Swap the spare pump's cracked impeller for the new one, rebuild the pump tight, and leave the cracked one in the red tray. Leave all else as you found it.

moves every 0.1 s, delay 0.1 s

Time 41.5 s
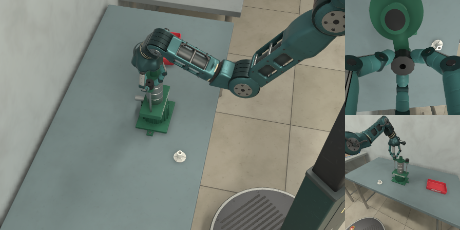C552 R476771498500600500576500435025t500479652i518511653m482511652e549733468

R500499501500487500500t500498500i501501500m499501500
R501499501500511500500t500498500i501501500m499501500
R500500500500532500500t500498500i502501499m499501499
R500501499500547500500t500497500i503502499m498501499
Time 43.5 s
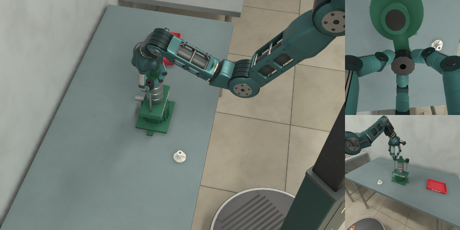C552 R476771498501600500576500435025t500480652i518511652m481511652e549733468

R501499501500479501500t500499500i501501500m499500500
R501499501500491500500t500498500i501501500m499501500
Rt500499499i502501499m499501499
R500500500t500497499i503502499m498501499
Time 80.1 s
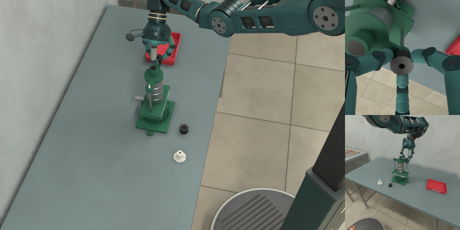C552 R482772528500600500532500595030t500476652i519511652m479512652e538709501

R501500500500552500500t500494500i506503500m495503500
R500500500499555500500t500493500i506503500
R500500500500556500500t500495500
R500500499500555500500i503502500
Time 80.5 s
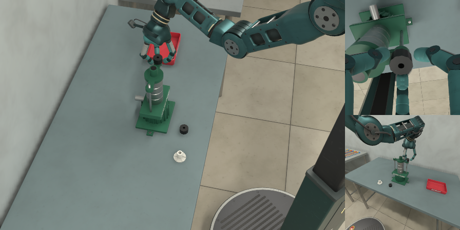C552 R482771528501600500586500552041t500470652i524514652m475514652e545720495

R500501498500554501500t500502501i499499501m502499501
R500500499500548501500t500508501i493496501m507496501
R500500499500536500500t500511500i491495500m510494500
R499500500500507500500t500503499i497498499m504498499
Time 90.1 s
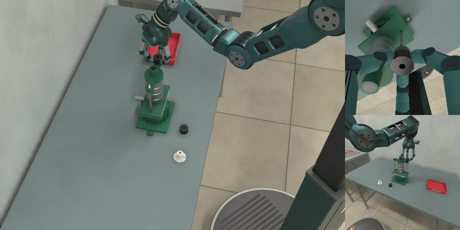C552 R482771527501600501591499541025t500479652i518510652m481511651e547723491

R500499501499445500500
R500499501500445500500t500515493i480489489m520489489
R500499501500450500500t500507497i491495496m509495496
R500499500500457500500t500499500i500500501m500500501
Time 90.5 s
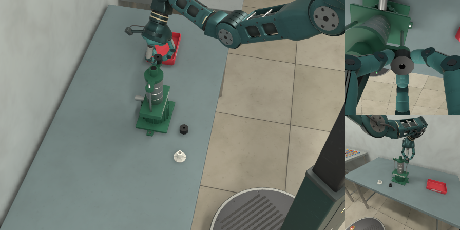C552 R482771527500600500534500594026t500479652i518510652m481511651e538710500

R500499500500472500500t500499500i501501500m499500500
R500499500500488499500t500498500i501501500m499501500
Rt500498500i501501499m499501499
R500500500500500500500t500497499i503502499m497502499
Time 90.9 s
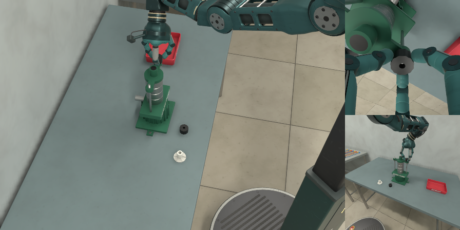C552 R482771527500600500509500600031t500476652i520512652m479512652e533702503

Rt500494500i507504500m494503500
Ri506503500
Rt500496501i504502501
R500500501500508500500
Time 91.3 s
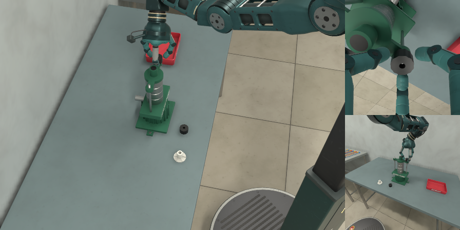C552 R482771527500600500509500600042t500471652i525515652m475515652e534702503

R500500501500522500500
R501500500500537500500
R501500500500548500500
R501500499500553500500
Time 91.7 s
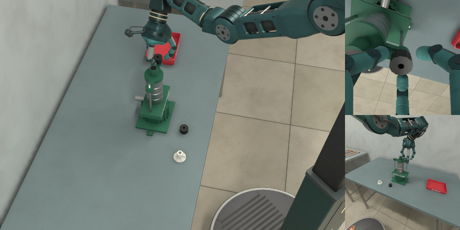C552 R482771528500600500556500583044t500470652i526515653m474515652e541714498

R501500499500555500500
R500500499500555500500
R500500499500555500500
R500500499500552500500t500505500i496497500m503498501
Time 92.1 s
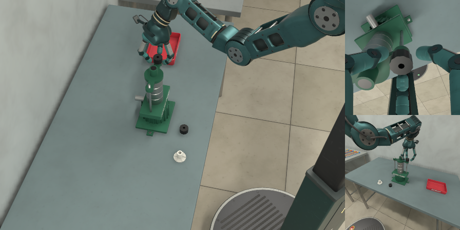C552 R482771528501600500597499525044t500470652i526515653m474515652e548724491

R500500499500545501500t500510500i491495500m508495501
R499500499500526501500t500511500i490494500m510494500
R500500499500494500500t500504499i495497498m505497498
R501501500500467499500t500513494i483490491m517490491
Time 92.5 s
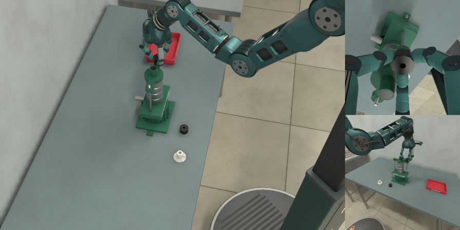C552 R482771527500600500597500475028t500478653i520511653m480512653e551729484

R500501501500452499500t500523488i472484481m527484482
R500500501500446500500t500529483i465480474m534481475
R500499500500445501500t500531481i464479470m536479471
R500499501500445500500
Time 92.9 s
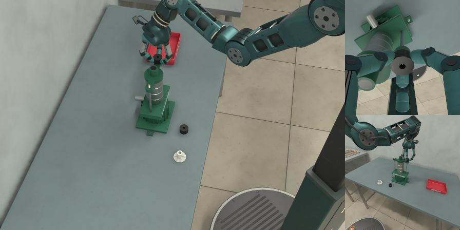C552 R482771527500600501584500554024t500480651i517510651m482510651e546722493

R500499501499444500500
R500499501499448500500t500518491i478487487m522487487
R500499501500455500500t500502499i498499499m502499499
R500499500500474500500t500499500i501500500m499500500
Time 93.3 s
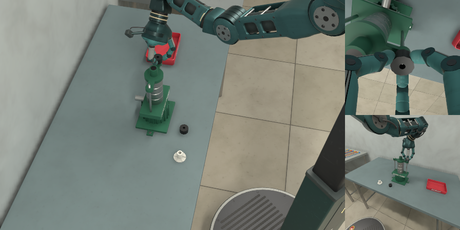C552 R482771527500600500531500595025t500479651i518510651m482511651e539711500

R500499500500505500500t500499500i501501500m499501500
R500499501500532499500t500498500i501501500m499501500
R501500501500548499500t500498500i502501500m499501500
R501500500500554500500t500493500i506503500m495503500
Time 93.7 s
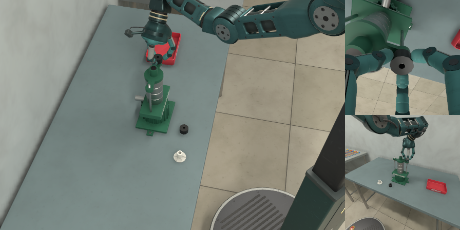C552 R482771528501600500556499583031t500475652i520511652m479512652e541714498

R501500499500555501500t500493500i506504500m494503500
R500500499500556500500
R500501499500556500500t500498500
R500500499500552500500t500505501i496498501m504498501
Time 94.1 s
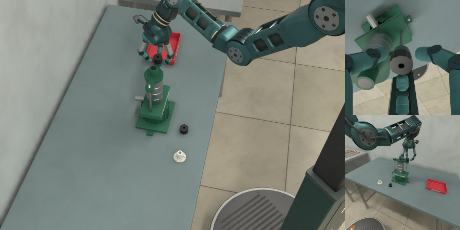C552 R482771528501600500597500524044t500469652i525515652m474515652e548724491

R500500499500545500500t500511501i491495501m509495501
R499500499500525500500t500512500i490495500m510494500
R499500500500494500500t500505498i495497498m505497498
R500501500500468500500t500514493i482490490m517490490
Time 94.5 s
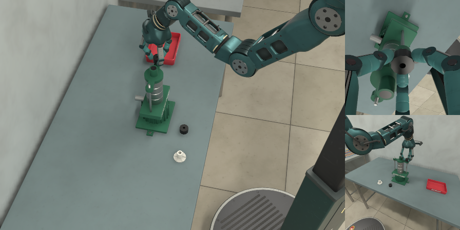C552 R482771527500600500598500480029t500478653i520511653m480512653e550728485

R501501500500452500500t500524487i470483480m529483480
R500499501500446500500t500528484i466480475m533481476
R500499501500444500500t500531481i463479470m537479471
R500499501500444500500
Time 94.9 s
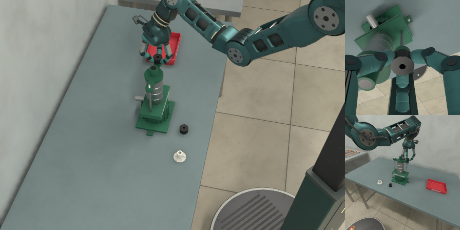C552 R482771527501600500590499544025t500479652i518510651m482511651e548724491

R500499501499445500500
R500498501499448500500t500518492i477487487m522487487
R500498501499454500500t500502499i497499499m502499499
R500499500500474500500t500499500i501500500m499500500
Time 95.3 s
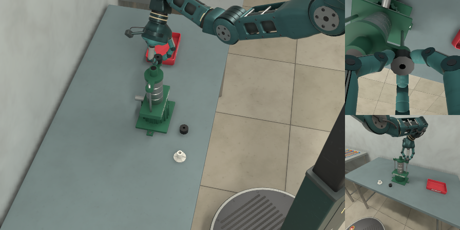C552 R482771527500600500524500597026t500479652i518510652m481511652e536707501

R500499500500506500500t500499500i501501500m499501500
R501499501500532499500t500499500i501501500m499500500
R501500501500547499500t500498500i502501500m499501500
R501500500500554500500t500493500i506503500m495503500
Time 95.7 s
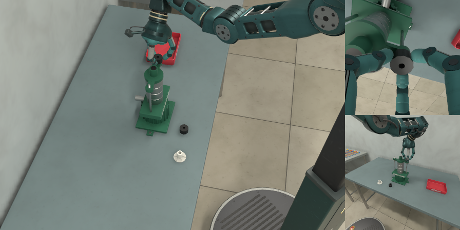C552 R482771528501600500556500583031t500476652i520511652m479512652e541714498

R501500500500555500500t500492499
R500500499500555500500t500494500i505503500
R500500499500556500500t500498500m498501500
R500501499500552500500t500505501i496497501m504498501
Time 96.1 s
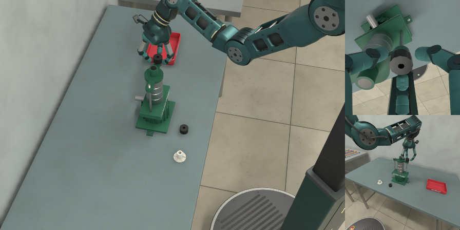C552 R483771528501600500599499514044t500469652i525515652m475515652e549726489

R500500499501545500500t500511500i490494500m509495500
R499500499501525500500t500511500m509495500
R499500499500494501500t500504499i495497498m505497498
R500501500500468500500t500510495i485491491m516491491
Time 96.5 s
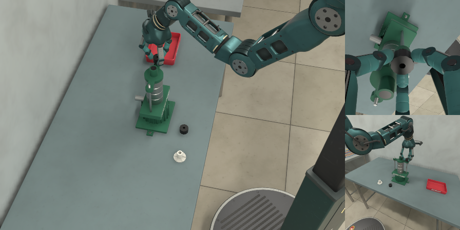C552 R482771527500600500598500481029t500477653i520511653m480512653e551728485

R500501500500453499500t500519490i474485483m526485483
R500500500500446500500t500523487i471483480m529483480
R500499500499444500500t500525486i469482477m532482477
R500499501499444500500t500527483i466480473m534480473
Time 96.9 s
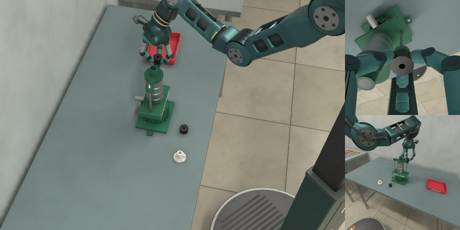C552 R482771527500600500584499554025t500479651i518510651m482511651e546721493

R500499501500445500500t500528483i465480471m535480472
R500499500500448501500t500516492i478488487m522487487
R500499500500455500500t500501500i498499500m502499500
R500498500499475500500t500499500i501500500m499500500
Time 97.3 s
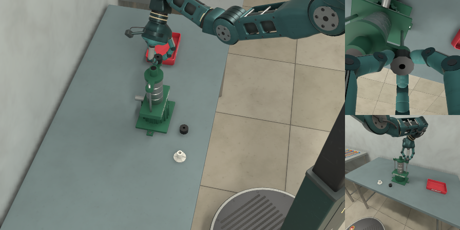C552 R482771527500600500524500597026t500478651i518510651m481511651e536707501

R500499500500506500500t500499500i501501500m499501500
R500500500500532500500t500498499i501501499m499501499
R501500500500547500500t500498500i502501500m499501500
R501500500500554500500t500494500i506503500m495503500
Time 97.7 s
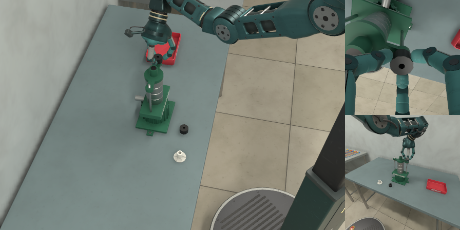C552 R482771528500600500555500583031t500475651i520511651m479512651e541714498

R500500500500556500500t500493501i506503501
R500500499500556500500t500495501i505503501
R500501499500555500500m498501501
R500501499500552500500t500504501i496498501m504498501
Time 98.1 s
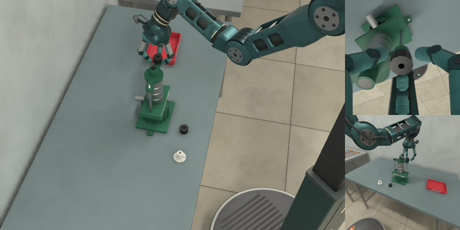C552 R482771528501600500599499515043t500469652i525515652m475515652e549726489

R500500499500545500500t500510500i491495500m509495500
R500499499501525501500t500511500i490495500m510494500
R500499499501494500500t500504499i495497498m505497498
R500500500500468500500t500510495i485491491m516491491
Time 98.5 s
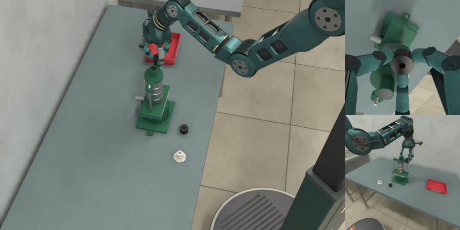C552 R482770527500600501598500481029t500477653i520511653m480511653e551728485

R500500501499452500500t500519489i474485482m526485482
R500499501500446500500t500523487i471483480m529483480
R500498500500445500500t500525486i469482477m532482477
R500497500500445500500t500527484i466480474m534480473
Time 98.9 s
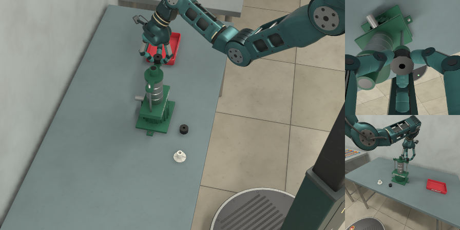C552 R482771527500600501585499553025t500479651i518510651m482510651e546722493

R500497501499444500500t500528483i465480472m536479472
R500496501499447500500
R500496500500455500500
R500496500500467501500
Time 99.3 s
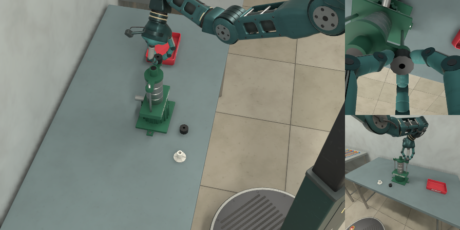C552 R482771527500600500524500597025t500479651i517510651m482510651e536707501

R500496500500484501500
R500496500500496500500
hold
hold
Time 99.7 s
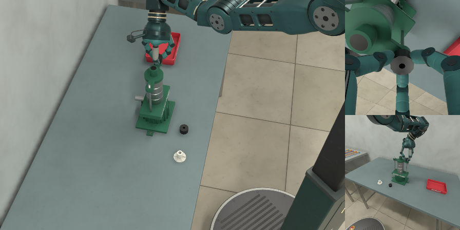C552 R482771527500600500510500600025t500479651i517510651m482510651e534703503

R500497500500501500500t500516492i479487487m522487487
R500498500500502500500t500502499i498499499m502499499
R500498500500505500500t500499500i501500500m499500500
R500499500500508501500t500499500i501501500
